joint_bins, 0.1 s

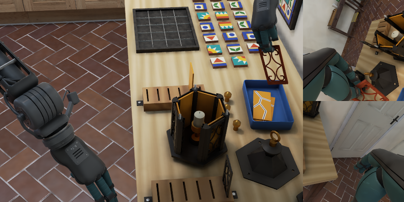R joints -45 15 0 119 13 -35 -4, 265 -260 1005, 1 0 -100, 99 17 1, 96, tips 15 -12 123, 21 106 124, 4 106 125, -13 107 122. L joints 11 94 -81 129 123 21 -105, 259 333 1097, 38 19 -91, -45 89 -1, 0, tips 14 -38 124, 23 -51 126, 6 -52 125, -10 -43 55. Torso joints 701. Base. Camera 733 -498 1752, -55 47 -69, 65 76 0

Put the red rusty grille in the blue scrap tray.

128 128 128 128 128 128 128 255 128 128 128 128 128 128 128 128 128 128 128 128 128 128 128 128 128 128 128 0 128 128 128 128 128 128 128 128 128 128 128 128 128 128 128 128
